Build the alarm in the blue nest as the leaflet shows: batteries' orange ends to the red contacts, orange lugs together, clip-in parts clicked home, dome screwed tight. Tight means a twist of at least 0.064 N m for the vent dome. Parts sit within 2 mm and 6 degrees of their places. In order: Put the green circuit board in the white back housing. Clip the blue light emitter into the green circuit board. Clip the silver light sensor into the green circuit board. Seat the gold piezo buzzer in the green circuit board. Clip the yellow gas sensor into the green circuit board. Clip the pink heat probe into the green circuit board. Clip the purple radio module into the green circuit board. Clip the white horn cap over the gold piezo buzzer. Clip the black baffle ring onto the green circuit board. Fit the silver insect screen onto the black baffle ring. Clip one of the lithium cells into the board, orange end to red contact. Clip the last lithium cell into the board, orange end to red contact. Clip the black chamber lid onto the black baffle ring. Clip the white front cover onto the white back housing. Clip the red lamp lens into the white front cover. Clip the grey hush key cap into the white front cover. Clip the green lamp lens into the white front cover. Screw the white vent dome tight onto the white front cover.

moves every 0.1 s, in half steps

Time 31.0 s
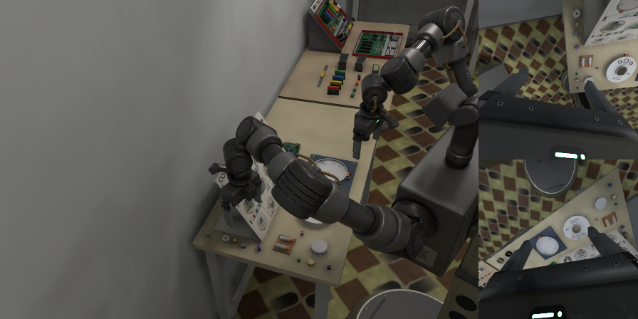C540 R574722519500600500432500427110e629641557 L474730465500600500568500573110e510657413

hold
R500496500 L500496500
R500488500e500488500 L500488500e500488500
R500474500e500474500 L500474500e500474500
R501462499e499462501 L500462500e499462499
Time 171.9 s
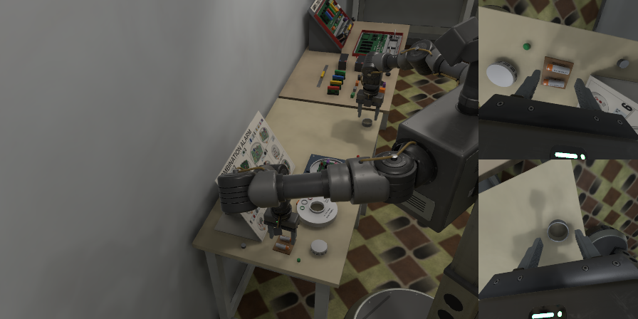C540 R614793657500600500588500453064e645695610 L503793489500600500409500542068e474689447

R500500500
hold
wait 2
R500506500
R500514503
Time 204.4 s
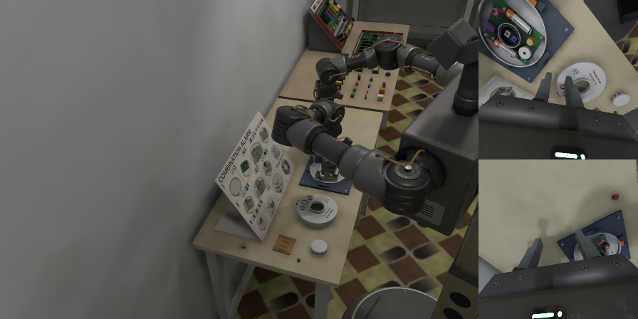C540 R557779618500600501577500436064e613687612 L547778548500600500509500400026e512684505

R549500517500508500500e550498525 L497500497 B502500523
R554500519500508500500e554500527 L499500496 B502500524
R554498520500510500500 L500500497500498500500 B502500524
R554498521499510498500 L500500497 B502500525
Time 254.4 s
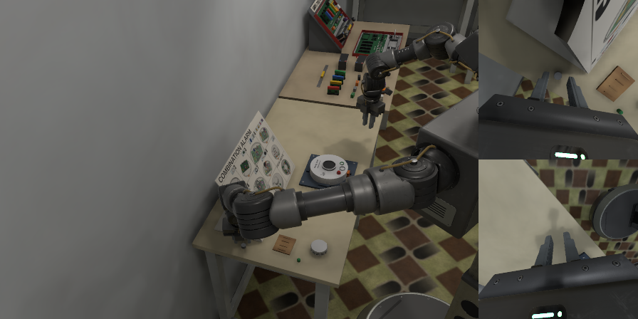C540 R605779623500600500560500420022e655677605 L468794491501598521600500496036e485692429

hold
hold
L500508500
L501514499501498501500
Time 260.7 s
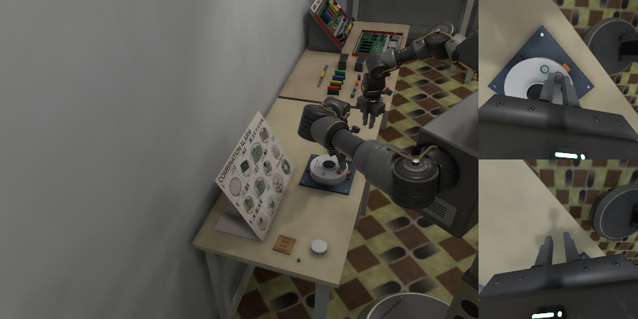C540 R605779623500600500560500420022e655677605 L570788573520598505521500402017e533693519

hold
hold
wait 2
L500500500
L500504500
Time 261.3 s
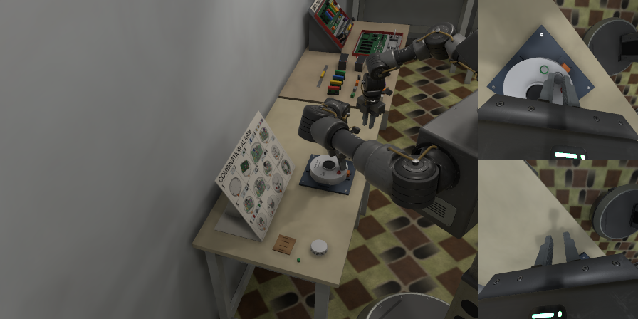C540 R605779623500600500560500420022e655677605 L570789573520598505521500402017e533693519

L500508500
L500510500
hold
hold
hold
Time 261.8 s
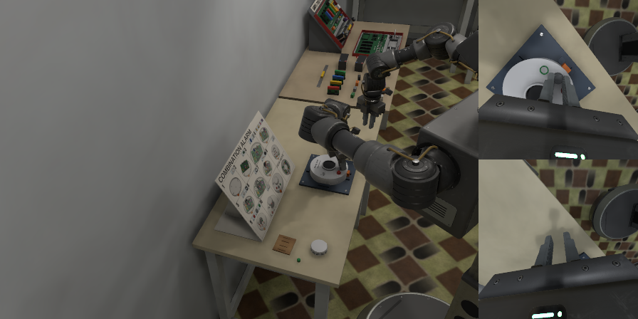C540 R605779623500600500560500420022e655677605 L570790573520598505521501402017e534694519

L500508500
L500510500
L500512500
L501514499
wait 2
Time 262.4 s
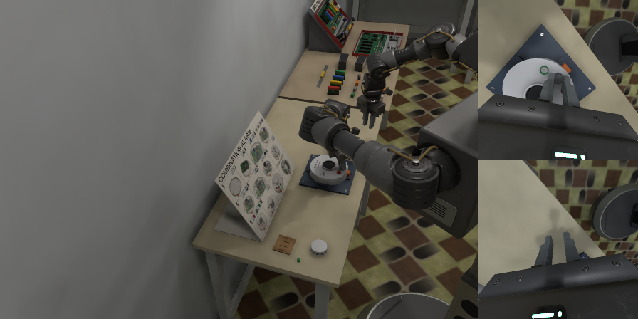C540 R605779623500600500560500420022e655677605 L570790573520598505521501402017e534694519

L500508500
L500500500
L500496500
L500494500
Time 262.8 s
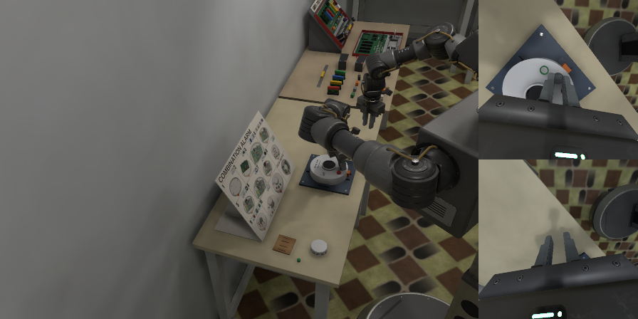C540 R605779623500600500560500420022e655677605 L570790573520598505521500402017e534694519

hold
hold
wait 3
L500500500
L500502500
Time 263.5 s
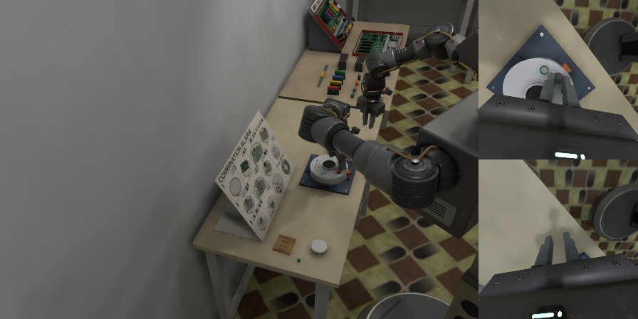C540 R605779623500600500560500420022e655677605 L570789573521598505521500402017e534694519

L500504500
L500504500500500500510
L500502500500500500506
hold
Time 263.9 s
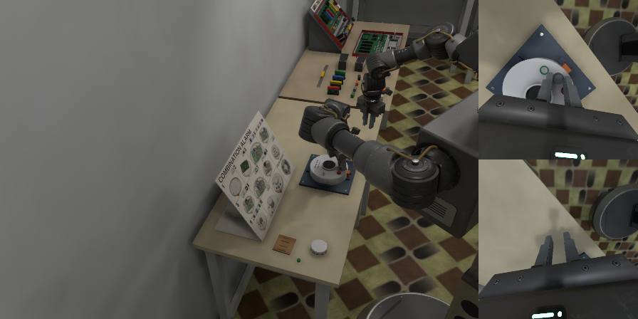C540 R605779623500600500560500420022e655677605 L570790573520598505521500402024e534694519

hold
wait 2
L500490497
L498478496
L489462482499500501500
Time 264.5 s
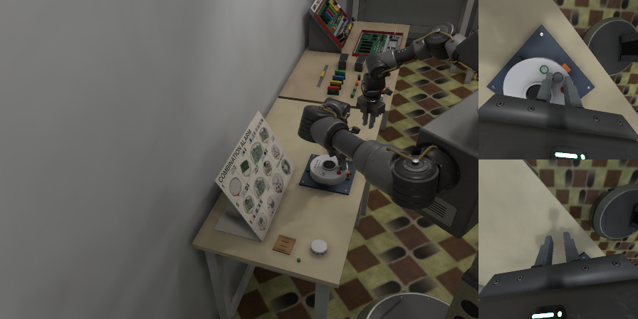C540 R605779623500600500560500420022e655677605 L570788573520598505521500402023e533693518

L478456462e455460479
L463472433499500504500
L452496412499500504500
L447508403498500506500
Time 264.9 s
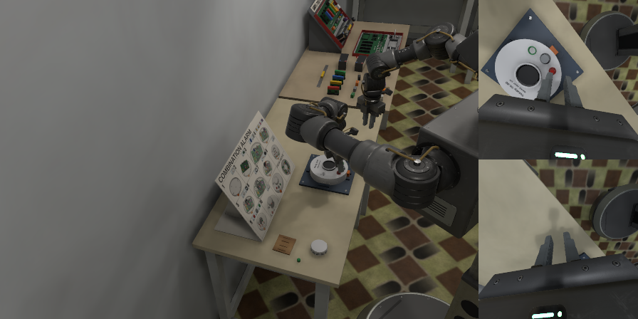C540 R605779623500600500560500420022e655677605 L563783561518598504521500402023e521687511

L444510400498500506507
L446512401498500506500e434496436
L446512399498500506500e438496434
L446510401498500506500e443494434
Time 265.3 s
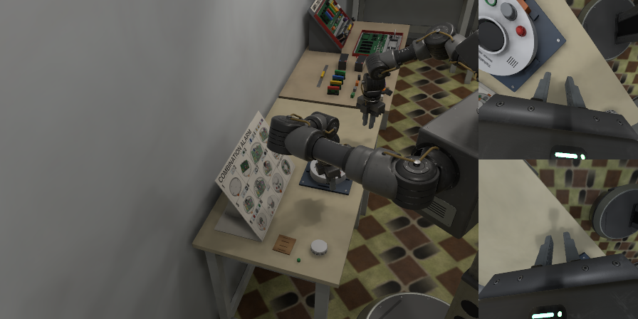C540 R605779623500600500560500420022e655678605 L552785540513599503521500402030e507687498

L447510403498500506500
L446512401
L447512400498500506500
L446512401498500506500
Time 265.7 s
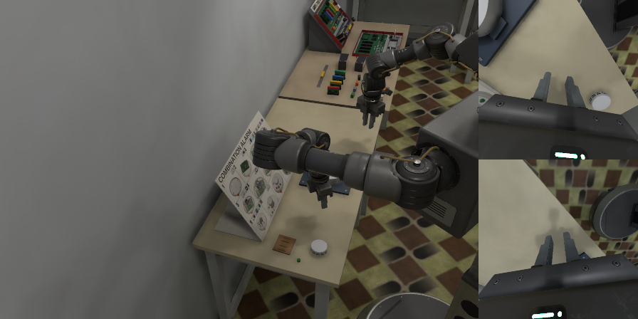C540 R605779623500600500560500420022e655677605 L541787520510600502521500402030e496687482

L447510403498502506500e463496422
L446510401498500506500
L446510401498500506500
L446512401498500506500
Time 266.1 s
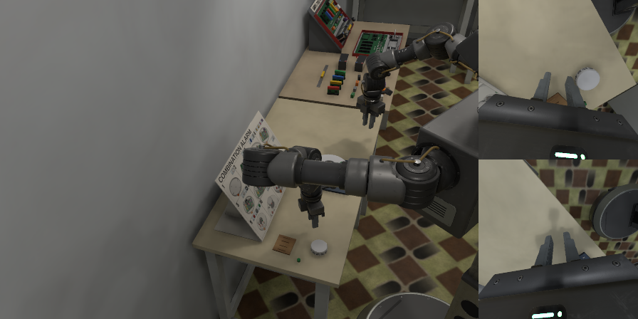C540 R605779623500600500560500420022e655677605 L530789500506600501521500402030e488687464

L447510403498500506500
L452510409499500504500e485512396
L455510418499500504500e488512396
L463512433499500504500e495512415
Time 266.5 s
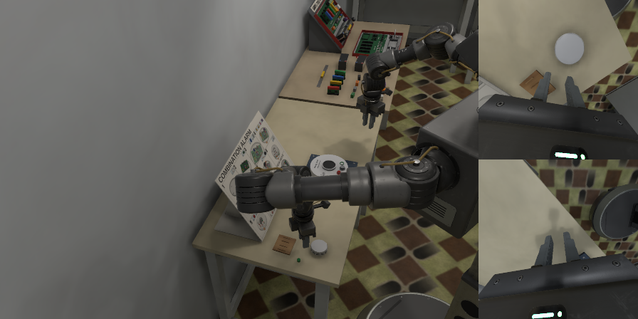C540 R605779623500600500560500420022e655677605 L519792482502600500521500402030e484689443

L473512449499500504500e499506443
L482512469
L492512485
L497508495
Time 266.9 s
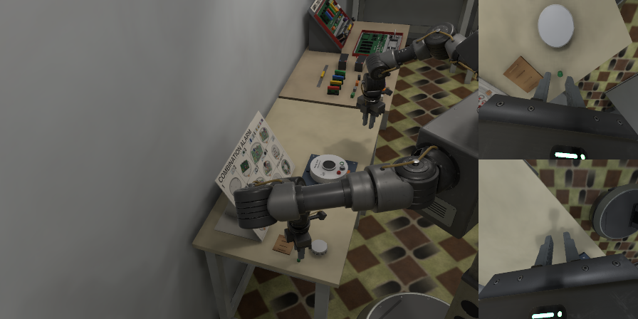C540 R605779623500600500560500420022e655677605 L515794474501600500521500402030e484690434

L499504499
hold
hold
hold
L499506499
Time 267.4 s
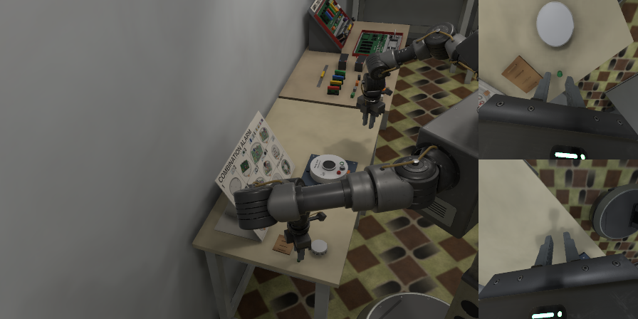C540 R605779623500600500560500420022e655677605 L515795474500600500521500402030e484690434

L498514496
L498524493501500501500
L500528494
L500524494
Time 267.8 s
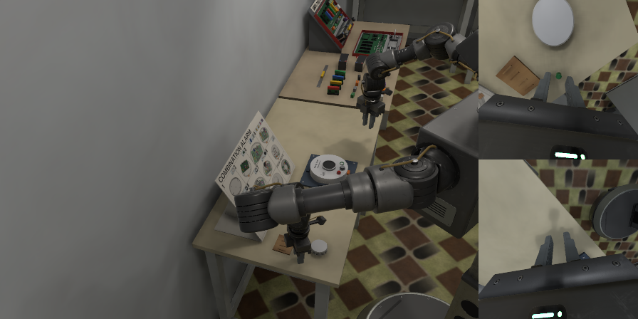C540 R605779623500600500560500420022e655677605 L515799473500600500521500402030e485693433

L500514500
L500506500
hold
hold
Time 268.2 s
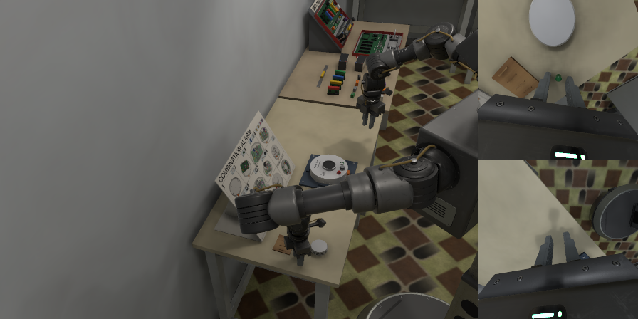C540 R605779623500600500560500420022e655677605 L515801473500600500521500402030e485694433

L501500499500500500470
hold
hold
hold
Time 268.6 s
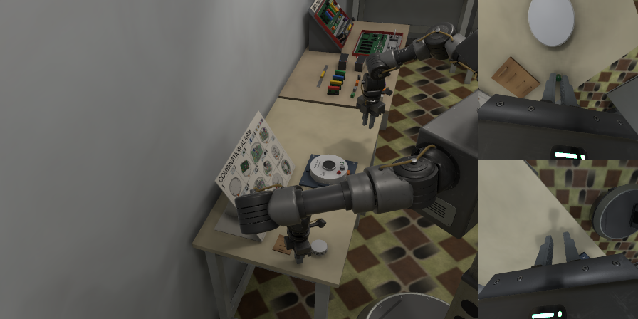C540 R605779623500600500560500420022e655677605 L515801473500600500521500402011e485694433

hold
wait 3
L500488500
L502476504
L508460518500496500500
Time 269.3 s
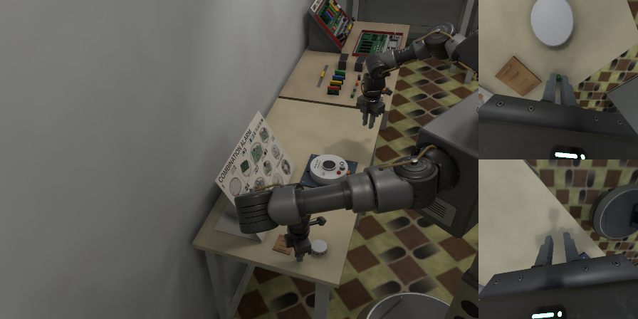C540 R605779623500600500560500420022e655677605 L515798473500600500521500402010e485693433

L518450537500492500500
L534458564500488500500
L546476586497486500500e507490619
L550486600497482500500e517494635
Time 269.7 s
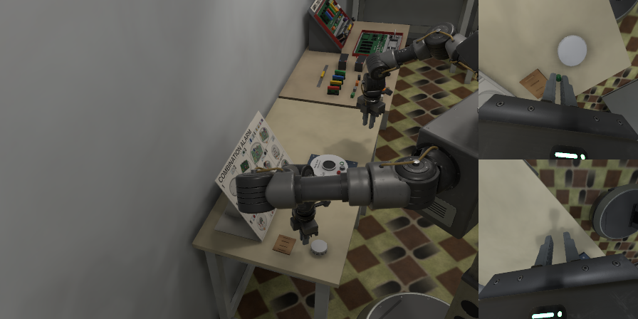C540 R605779623500600500560500420022e655677605 L522791487500600500530500404010e485690447

L552488602500482500500e526496627
L553488600500482500500
L553488597500482500500
L552488599500482500500
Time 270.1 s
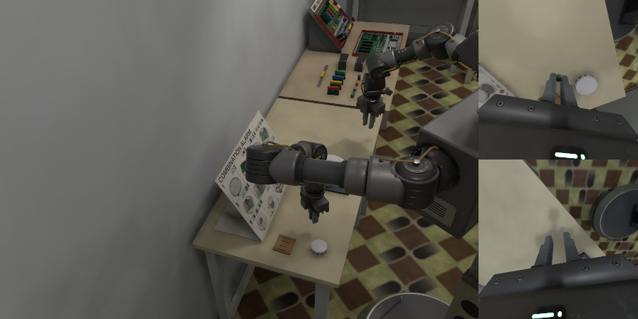C540 R605779623500600500560500420022e655677605 L533788508500600500542500409010e491689472

L552488599503482500500
L551488599503482500500e552494592
L551488599500482500500
L550488600500482500500
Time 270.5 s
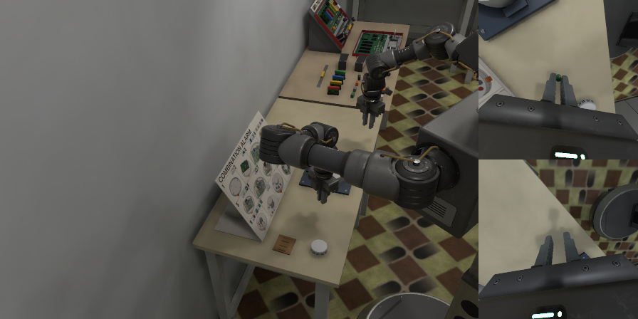C540 R605779623500600500560500420022e655677605 L543786528500600500553500415010e502688491

L552488599500480500500
L552488599501480501500
L552488599501482501500
L552488599503482500500
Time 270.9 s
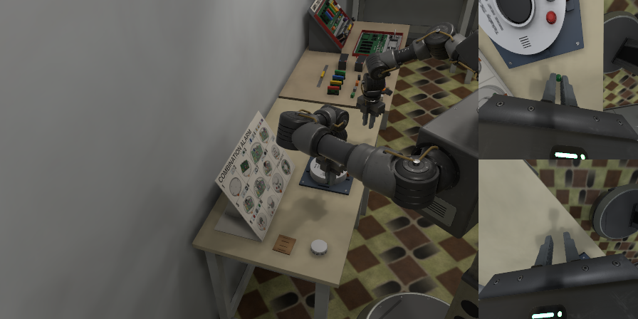C540 R605779623500600500560500420022e655677605 L554784548500600500564500423010e515689506

L553488600501482499500e582492564
L552488599500482500500
L552488599501482501500
L550492592501484501500
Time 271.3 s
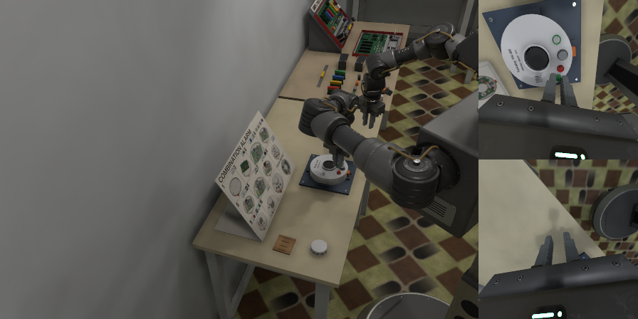C540 R605779623500600500560500420022e655677605 L565781569500600500574500433010e534688519

L542498580501486501500
L529512558501488501500
L517526539503492500500
L507530519
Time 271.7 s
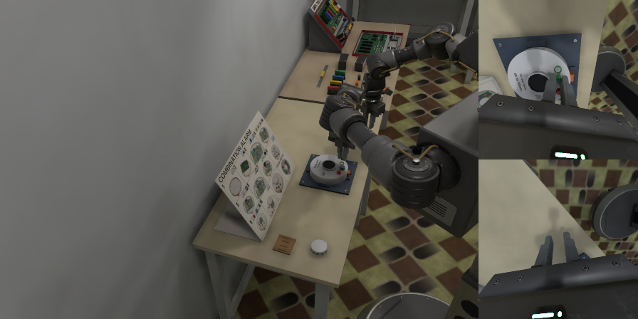C540 R605779623500600500560500420022e655677605 L570784580500600500578500438010e551691526

L502524507
L500512503500500500500
hold
hold
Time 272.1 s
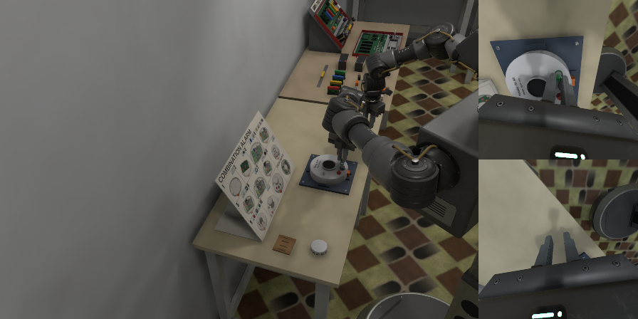C540 R605779623500600500560500420022e655677605 L570787580500600500579500438010e554694527

L500500497
hold
hold
hold
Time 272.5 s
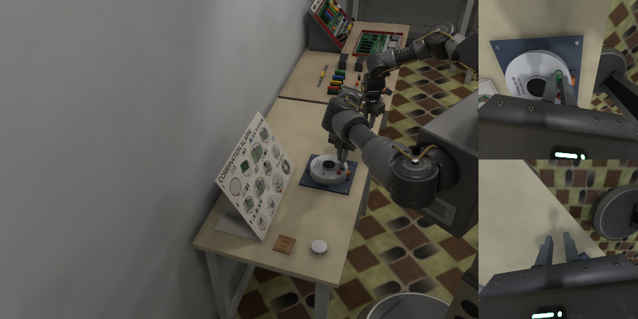C540 R605779623500600500560500420022e655677605 L570787580500600500579500438010e553694527

L500504500
L500510500
L499510499
L499508499
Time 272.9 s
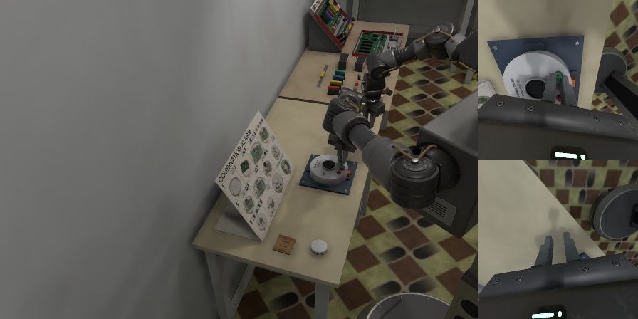C540 R605779623500600500560500420022e655677605 L570788580500600500578500438010e554695527

L499506499
L500508500
L500506500
L500506500
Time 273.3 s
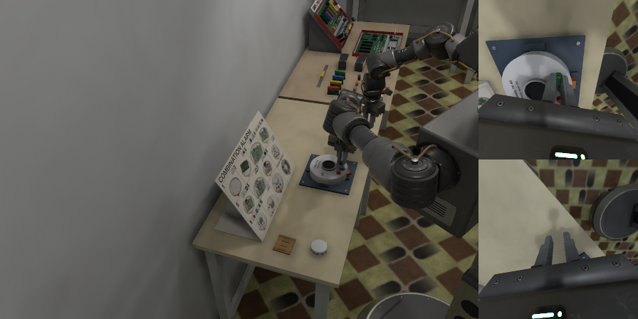C540 R605779623500600500560500420022e655677605 L570790580500600500578500438010e554696527

L501504499
hold
hold
L500508500
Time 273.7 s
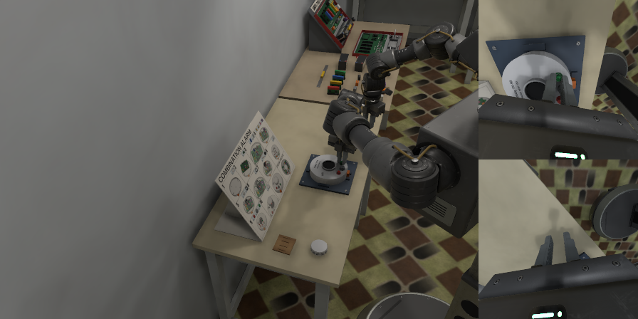C540 R605779623500600500560500420022e655677605 L570790580500600500579500438010e554696527

L500512500
L500516500
L500520500
hold
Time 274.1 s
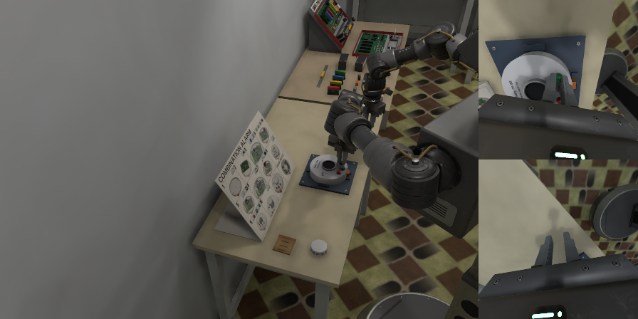C540 R605779623500600500560500420022e655677605 L570790580500600500579500438010e555696527

hold
L501508499
L501500499
L501496499
